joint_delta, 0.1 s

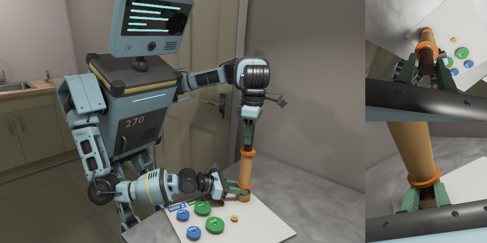R joints 52 7 -46 90 -153 24 -3, 583 91 56, 66 73 -20, 74 -67 0, 25. L joints 133 16 -97 69 -74 95 71, 586 94 261, 0 1 -100, 32 -95 -1, 36. Torso joints 415. Base. Camera 915 -541 580, -67 65 -35, 70 71 -1

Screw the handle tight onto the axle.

R500500500501500501500494 L509499485501511492758501
